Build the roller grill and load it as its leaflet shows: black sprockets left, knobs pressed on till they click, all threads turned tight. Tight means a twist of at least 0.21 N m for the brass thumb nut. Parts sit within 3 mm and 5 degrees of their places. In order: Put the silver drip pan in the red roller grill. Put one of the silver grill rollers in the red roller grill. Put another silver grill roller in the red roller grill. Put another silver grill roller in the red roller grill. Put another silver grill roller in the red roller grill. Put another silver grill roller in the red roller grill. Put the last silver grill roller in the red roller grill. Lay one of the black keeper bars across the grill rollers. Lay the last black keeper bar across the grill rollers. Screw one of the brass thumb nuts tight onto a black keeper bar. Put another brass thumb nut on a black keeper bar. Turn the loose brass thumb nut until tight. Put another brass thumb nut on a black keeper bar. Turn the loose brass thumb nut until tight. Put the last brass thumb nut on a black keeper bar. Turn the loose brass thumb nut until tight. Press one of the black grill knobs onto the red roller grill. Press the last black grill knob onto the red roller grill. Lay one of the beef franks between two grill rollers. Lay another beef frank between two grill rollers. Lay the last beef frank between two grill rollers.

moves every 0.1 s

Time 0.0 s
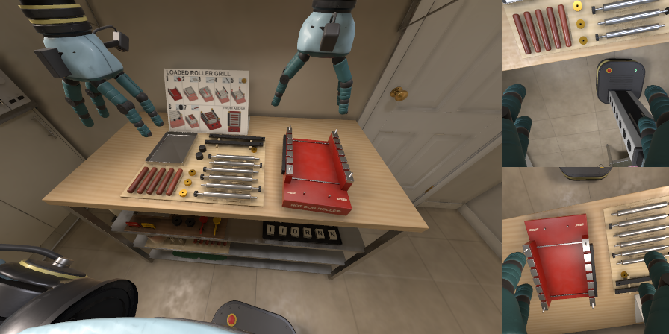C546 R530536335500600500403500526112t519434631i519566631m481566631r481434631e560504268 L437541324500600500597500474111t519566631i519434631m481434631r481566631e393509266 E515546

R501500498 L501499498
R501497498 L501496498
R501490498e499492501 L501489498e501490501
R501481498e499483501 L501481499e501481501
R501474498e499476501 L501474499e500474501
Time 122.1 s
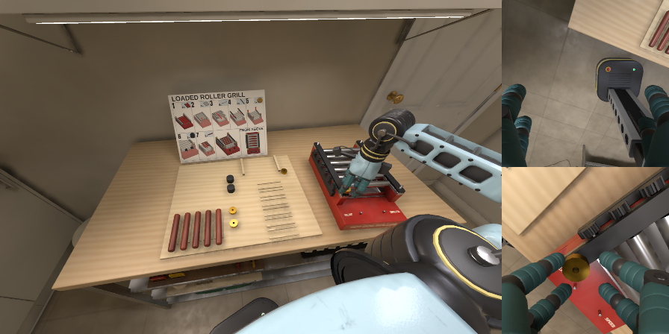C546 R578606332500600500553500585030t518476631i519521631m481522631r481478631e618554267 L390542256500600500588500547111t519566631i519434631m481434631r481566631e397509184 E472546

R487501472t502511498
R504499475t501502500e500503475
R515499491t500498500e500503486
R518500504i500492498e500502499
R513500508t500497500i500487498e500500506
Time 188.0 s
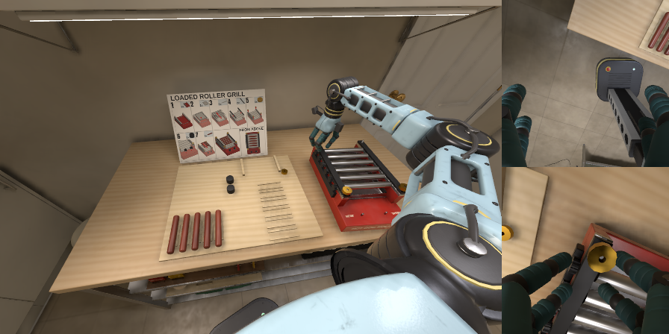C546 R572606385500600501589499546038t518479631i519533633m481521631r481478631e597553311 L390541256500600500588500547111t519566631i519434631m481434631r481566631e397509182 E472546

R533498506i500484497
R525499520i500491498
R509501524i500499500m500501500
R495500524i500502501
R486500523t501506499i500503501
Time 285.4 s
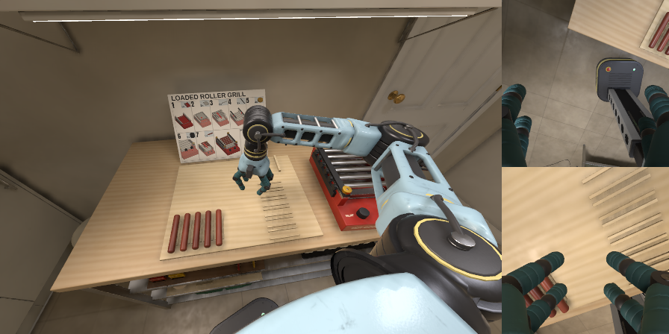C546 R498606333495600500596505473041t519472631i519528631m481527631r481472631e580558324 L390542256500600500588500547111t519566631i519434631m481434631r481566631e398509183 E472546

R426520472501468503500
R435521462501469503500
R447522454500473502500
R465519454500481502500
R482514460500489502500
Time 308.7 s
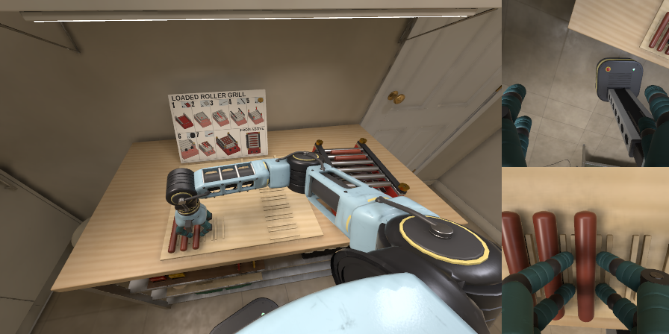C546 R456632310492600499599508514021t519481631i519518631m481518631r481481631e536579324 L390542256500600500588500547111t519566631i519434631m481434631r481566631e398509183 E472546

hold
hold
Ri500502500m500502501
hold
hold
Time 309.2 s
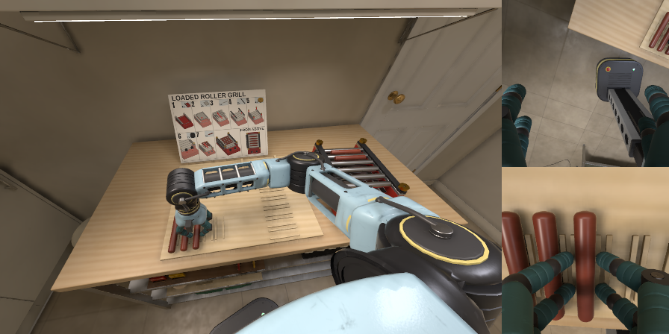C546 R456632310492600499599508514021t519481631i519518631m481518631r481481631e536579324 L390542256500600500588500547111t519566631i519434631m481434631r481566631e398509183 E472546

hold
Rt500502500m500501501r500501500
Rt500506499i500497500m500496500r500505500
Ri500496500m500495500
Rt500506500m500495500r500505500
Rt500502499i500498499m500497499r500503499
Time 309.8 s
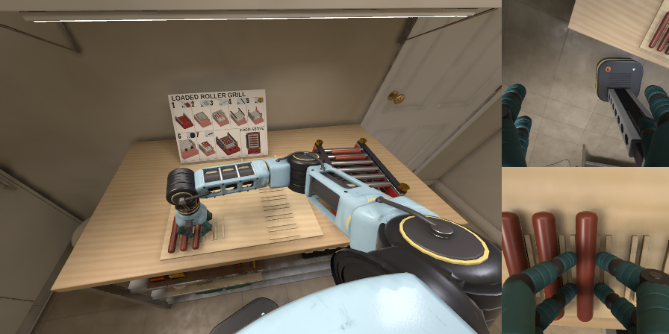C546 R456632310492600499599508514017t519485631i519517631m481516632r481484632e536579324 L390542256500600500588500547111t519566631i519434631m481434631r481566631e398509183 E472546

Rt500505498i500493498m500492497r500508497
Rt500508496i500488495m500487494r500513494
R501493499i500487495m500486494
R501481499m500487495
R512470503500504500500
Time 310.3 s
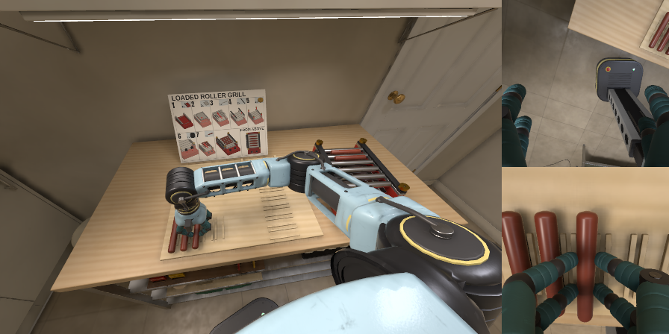C546 R456630310493600499599507514014t519486630i519516630m481515631r481485630e536578324 L390542256500600500588500547111t519566631i519434631m481434631r481566631e398509183 E472546

R528465510500509500500
R548467518500515499500
R563471523499520499500
R572475526499523498500
R575478527499524498500
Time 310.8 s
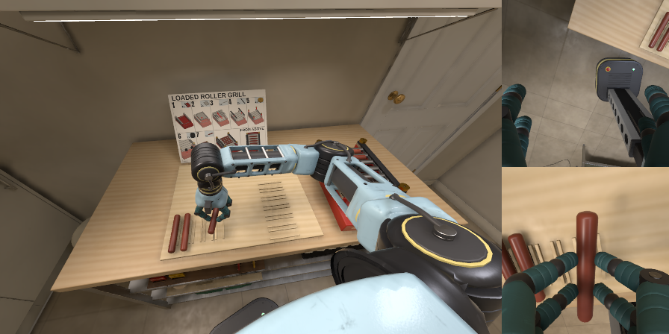C546 R475616317492600501599508493014t519486630i519516630m481515631r481485630e554573328 L390542256500600500588500547111t519566631i519434631m481434631r481566631e398509183 E472546

R576480528500524498500
R576481528500524498500
R576482528499525497500
R576482528499525497500
R577483528499524498500
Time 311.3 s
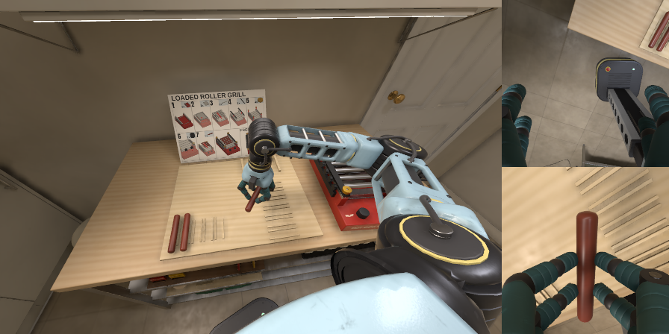C546 R507608329495600503590506458014t519486630i519516630m481515631r481485630e585564320 L390542256500600500588500547111t519566631i519434631m481434631r481566631e398509183 E472546

R577484528499524498500
R577485528499524498500
R577485528499525498500
R577486528499525498500
R576486528500525498500
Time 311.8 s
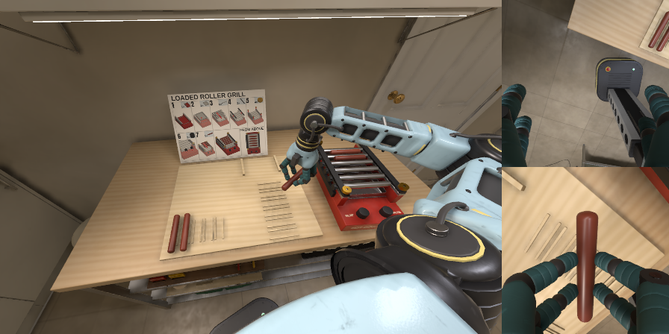C546 R540602342497600502570504428014t519486630i519516630m481515631r481485630e607551301 L390542256500600500588500547111t519566631i519434631m481434631r481566631e397509183 E472546

R577487527500525498500
R577487527499525499500e515485469
R577488527499525499500
R577490528499525499500
R576493528499526498500
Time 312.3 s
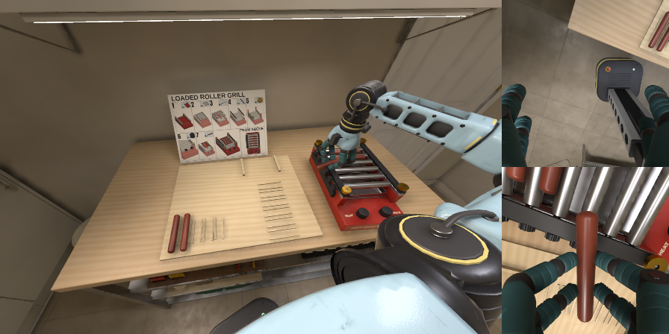C546 R572597354498600501539502408014t519486630i519516630m481515631r481485630e613545288 L390542256500600500588500547111t519566631i519434631m481434631r481566631e397509183 E472546

R574495527499527498500
R564500523500524498500
R549505517500519498500
R531507510500512498500
R515504504
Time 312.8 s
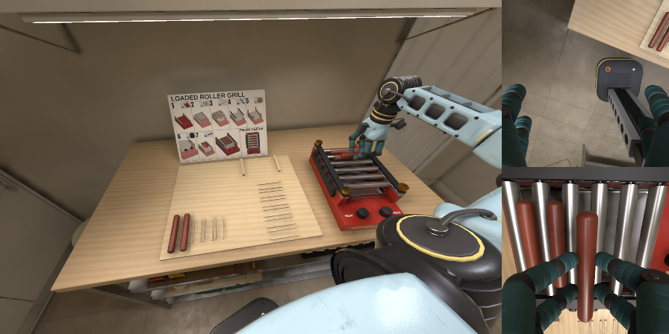C546 R597597363500600500508500400014t519486630i519516630m481515631r481485630e613544288 L390542256500600500588500547111t519566631i519434631m481434631r481566631e397509183 E472546

R505501501501502499500
hold
hold
hold
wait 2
R499499498
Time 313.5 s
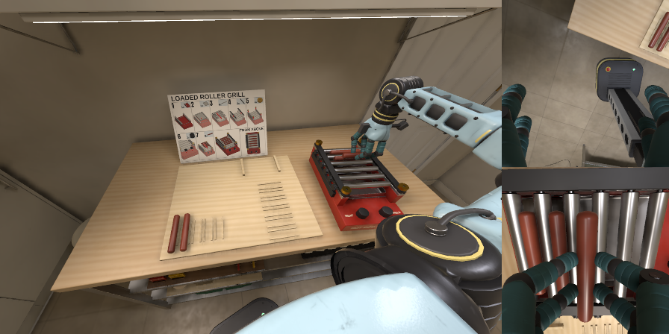C546 R599598364501600500506500400014t519486630i519516630m481515631r481485630e613544288 L390542256500600500588500547111t519566631i519434631m481434631r481566631e397509183 E472546

hold
hold
hold
R499508499500498500500
R499517499500497500500
R499521499500497500500
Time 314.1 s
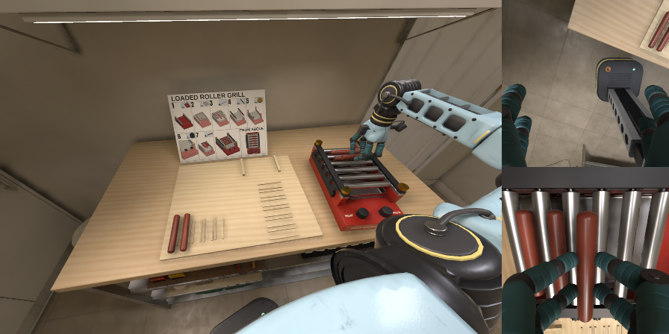C546 R599600364501600500508500400014t519486630i519516630m481515631r481485630e613544288 L390542256500600500588500547111t519566631i519434631m481434631r481566631e397509183 E472546

R500519499
R500515498
R500513498
R500509498
hold
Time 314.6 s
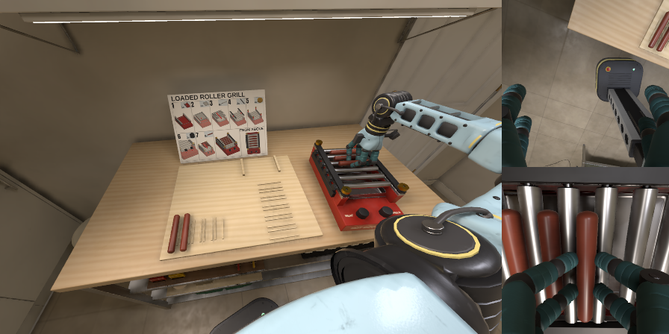C546 R599608364501600500509500400014t519486630i519516630m481515631r481485630e613545289 L390542256500600500588500547111t519566631i519434631m481434631r481566631e397509183 E472546

hold
hold
hold
R500500499t500503499i500494498m500494498r500506498
Rt500501500i500500499m500500499r500501500
Rt500498500i500502500m500502500r500498500
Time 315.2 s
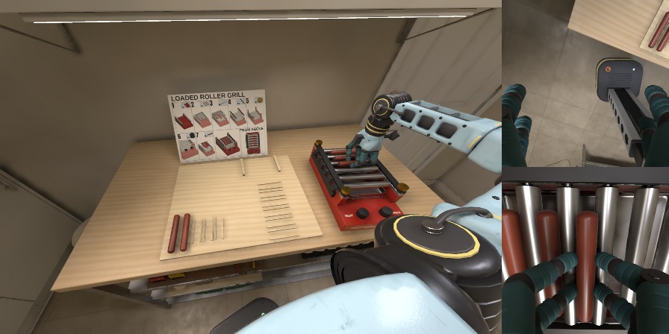C546 R599608364500600500509500400015t519485631i519517630m481515631r481484631e613545289 L390542256500600500588500547111t519566631i519434631m481434631r481566631e397509183 E472546

R500498499t500496500i500504500m500504500r500496500
R500488499
R497477498500499500500
R484472493500496500500t500498500i500501500m500502500r500498500e502501495
R467476486500491500500t500498500
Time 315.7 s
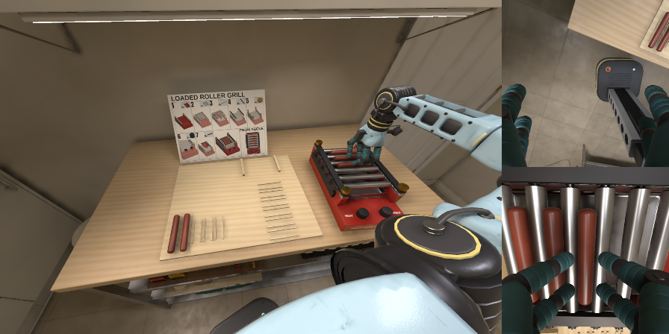C546 R597602363500600500510500401023t519481631i519520630m481519631r481481631e613544288 L390542256500600500588500547111t519566631i519434631m481434631r481566631e397509183 E472546

R448485480501485500500
R435494476501480500500m500501500r500499500
R428500473500478501500t500499500
R426504471500477501500
R426506471500478502500
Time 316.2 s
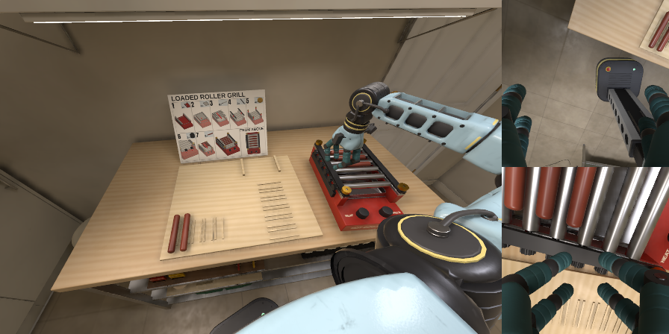C546 R571599354501600502537502407025t519479631i519520630m481521631r481479631e613545289 L390542256500600500588500547111t519566631i519434631m481434631r481566631e397509183 E472546

R426507471500478502500
R426507471500478502500
R426508472500478502500
R425509472500478502500
R425509472500478502500
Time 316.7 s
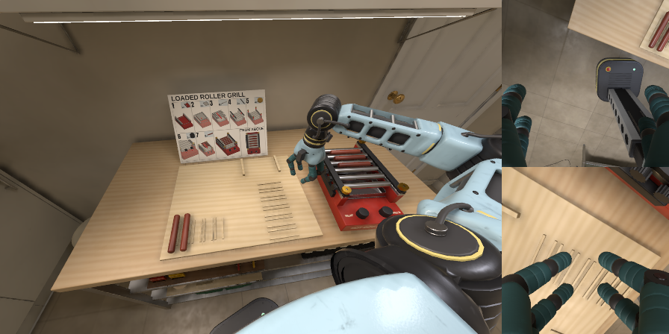C546 R539603342499600503565503424026t519479631i519520630m481521631r481479631e606552302 L390542256500600500588500547111t519566631i519434631m481434631r481566631e397509183 E472546

R426510471500478502500e457528545
R427509471500478502500
R427509472500478501500
R427509472501478502500
R427510472501478502500
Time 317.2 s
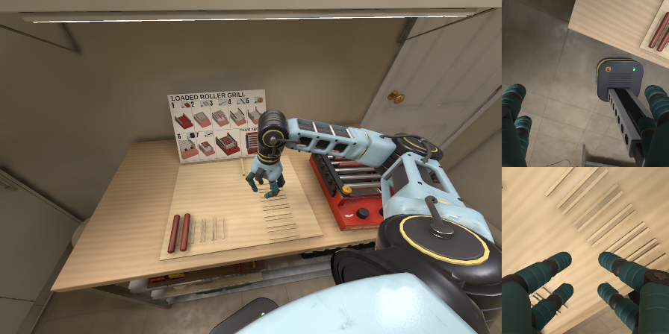C546 R508607331497600502586503449026t519479631i519520630m481521631r481479631e584564321 L390542256500600500588500547111t519566631i519434631m481434631r481566631e398509183 E472546

R427510472500478502500
R427510472500478502500
R427511472500478502500
R428511472501477502500
R428511472500477503500
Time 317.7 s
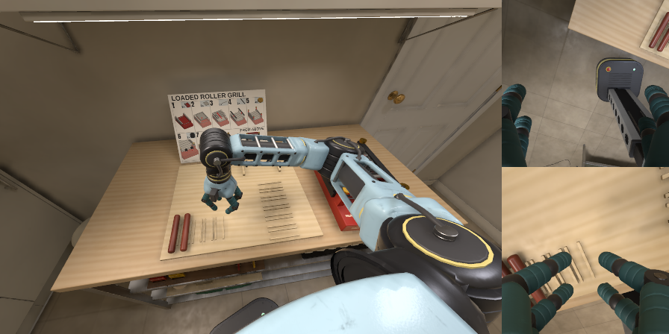C546 R476611319496600501598505480026t519479631i519520630m481521631r481479631e553571328 L390542256500600500588500547111t519566631i519434631m481434631r481566631e398509183 E472546

R430511473500477503500
R434510475500478503500
R446508480501481503500
R460506485501485502500
R478503492500491502500
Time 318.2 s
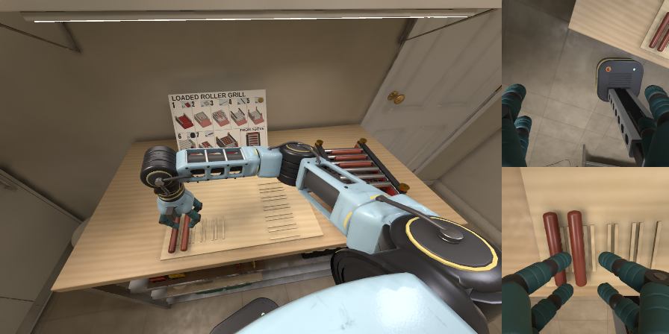C546 R450616309494600499599506511026t519479631i519521630m481521631r481479631e528572324 L390542256500600500588500547111t519566631i519434631m481434631r481566631e398509183 E472546

hold
R499500500500499502500
R501500500
hold
R501502500i500501500
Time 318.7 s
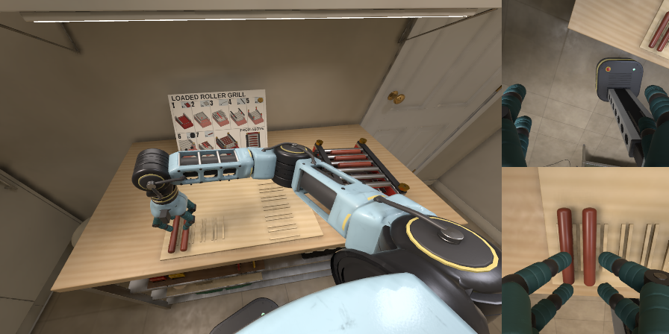C546 R447616308493600499599508514026t519479631i519521630m481521631r481479631e525572323 L390542256500600500588500547111t519566631i519434631m481434631r481566631e398509183 E472546

R502513501t500503499i500495499m500494498r500506498
R503525501t500502500i500498500m500498500r500502500
R503532501t500504499i500493498m500492498r500507498
R502532501t500499501i500501501m500502501r500498501
R501528500t500504499i500494498m500494498r500506498
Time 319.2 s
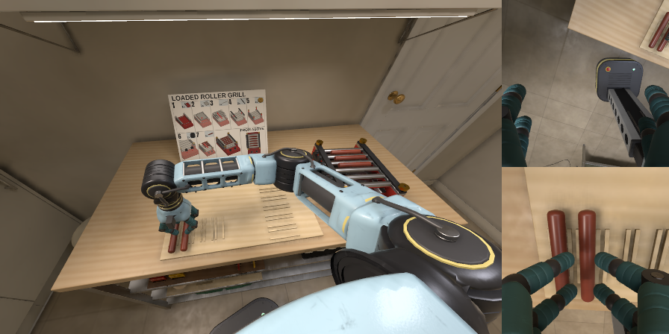C546 R447626309493600498599507514018t519482630i519516630m481516630r481484630e526575323 L390542256500600500588500547111t519566631i519434631m481434631r481566631e398509183 E472546

R501524499t500499501i500503501m500503501r500497501
R501516499
hold
Ri500502501r500498501
Rm500502501
